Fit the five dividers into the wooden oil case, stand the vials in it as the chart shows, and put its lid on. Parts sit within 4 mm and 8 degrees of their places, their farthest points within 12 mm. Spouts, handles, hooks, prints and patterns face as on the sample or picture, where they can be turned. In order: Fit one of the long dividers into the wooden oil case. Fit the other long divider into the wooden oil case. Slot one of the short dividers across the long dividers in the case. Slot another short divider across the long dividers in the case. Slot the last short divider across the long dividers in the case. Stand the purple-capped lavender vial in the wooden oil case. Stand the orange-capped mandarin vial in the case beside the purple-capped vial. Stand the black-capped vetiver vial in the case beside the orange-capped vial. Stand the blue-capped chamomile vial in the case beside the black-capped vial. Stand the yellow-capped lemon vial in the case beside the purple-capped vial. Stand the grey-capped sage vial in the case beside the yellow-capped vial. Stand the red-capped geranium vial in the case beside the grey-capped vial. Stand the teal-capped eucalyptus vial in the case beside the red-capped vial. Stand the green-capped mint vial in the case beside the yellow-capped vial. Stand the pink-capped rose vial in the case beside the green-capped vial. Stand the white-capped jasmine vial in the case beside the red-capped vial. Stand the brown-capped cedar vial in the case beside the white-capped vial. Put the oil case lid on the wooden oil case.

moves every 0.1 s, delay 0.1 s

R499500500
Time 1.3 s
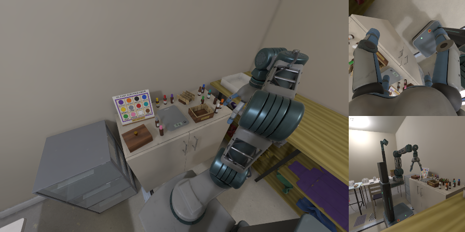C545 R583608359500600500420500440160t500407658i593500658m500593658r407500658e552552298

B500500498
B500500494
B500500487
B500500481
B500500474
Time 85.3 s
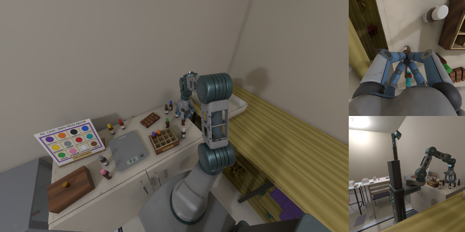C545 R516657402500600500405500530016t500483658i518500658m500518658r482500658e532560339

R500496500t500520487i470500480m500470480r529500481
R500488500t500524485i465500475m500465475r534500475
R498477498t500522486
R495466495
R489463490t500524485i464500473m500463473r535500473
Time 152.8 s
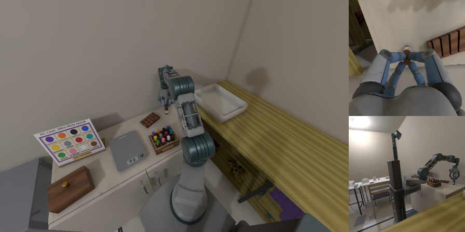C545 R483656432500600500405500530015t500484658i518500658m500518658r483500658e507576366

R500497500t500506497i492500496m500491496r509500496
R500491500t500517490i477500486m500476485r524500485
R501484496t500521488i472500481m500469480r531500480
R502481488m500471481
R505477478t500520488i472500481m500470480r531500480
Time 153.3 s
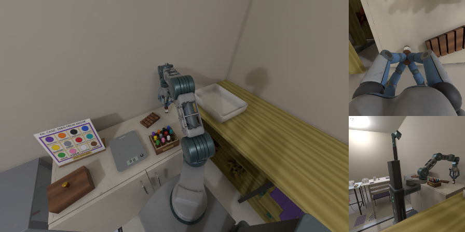C545 R484651430500600500405500530012t500486657i515500657m500516657r484500657e508573363

R507472468t500523486i468500477m500466476r534500476
R508469460t500525484i465500473m500463473r537500472
R509469456t500526483i464500472m500462471r538500471
R509471454
R510472453
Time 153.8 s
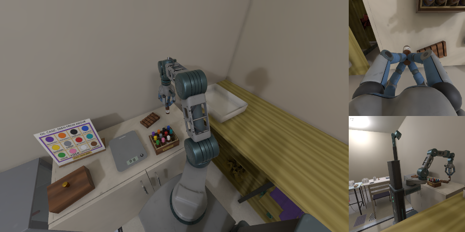C545 R488636410500600501405499530011t500486657i515500657m500516657r484500657e516559344

R510474453
R510476452
R510479451
R510482449e526493459
R510488449
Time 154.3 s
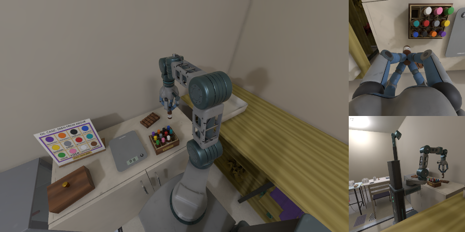C545 R493624385500600501405499530011t500486657i515500657m500516657r484500657e528552321

R511495450
R509504455
R507513463
R506523472
R504533480
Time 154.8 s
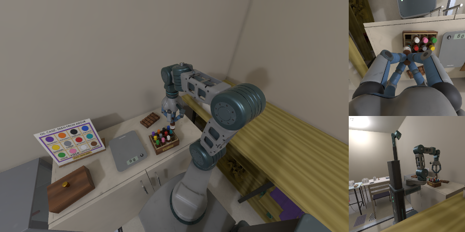C545 R497630363500600501405500530011t500486657i515500657m500516657r484500657e539552305

R502534488
R501527494
R500516498
hold
R500501500
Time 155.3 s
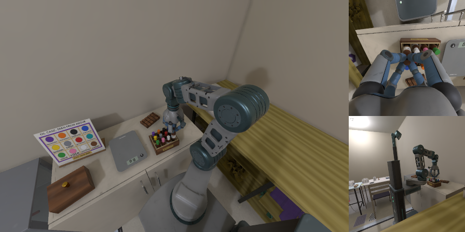C545 R498640360500600500405500530011t500486657i515500657m500516657r484500657e539552305

hold
hold
R500503500
R500507500t500525484m499462471r539500470
R500511500
R500514500
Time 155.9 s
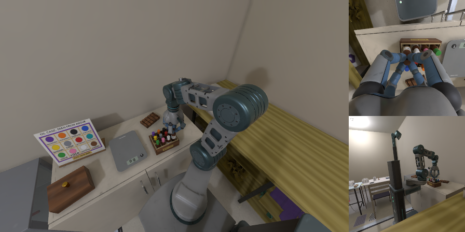C545 R498643360500600500405500530011t500486657i515500657m500516657r485500657e539552306

R500517500i464500471m499462471
R500520500m499462471
R500520500m499462471
R500518500t500519489i471500480m499470480r531500479
R500512500t500507496i489500494m500489494r511500494
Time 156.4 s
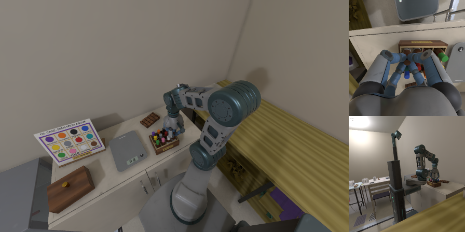C545 R498653360500600500405500530012t500486657i515500657m500516657r484500657e535552310

R500506500t500499500i501500500m500501500r499500500
Rt500497500i503500500m500503500r497500500
Rt500496500i504500500m500504500r496500500
hold
Rt500498500
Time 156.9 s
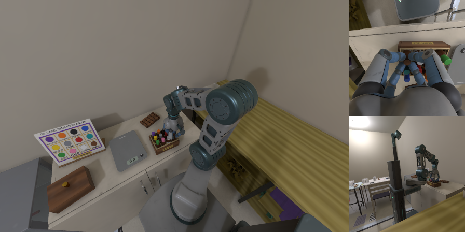C545 R498654360500600500405500530020t500481657i519500657m500520657r480500657e535552311

Rt500498500
R500496500t500498500i502500500r499500500
R500488500m500501500r499500500
R498483499t500494500i506500500m500505500r494500500
R495481497
R486485493500499500500
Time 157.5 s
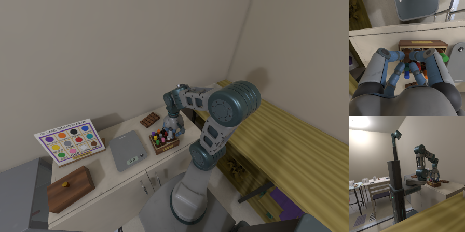C545 R497649360500600500405500530028t500476657i523500657m500524657r477500657e537552308

R473491486500498500500
R461496479500498500500
R454499475500498499500
R451500474500498500500
R450500474499497500500
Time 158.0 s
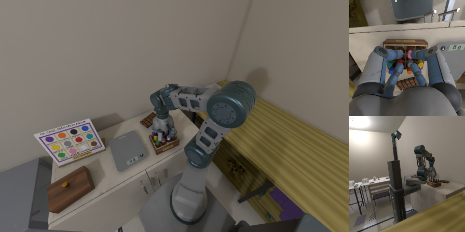C545 R480646351501600501404500527033t500474657i526500657m500526657r474500657e532552312

R451500474499497501500
R451501474500497501500
R452501474500498501500
R452501474499498500500
R451501474499497500500
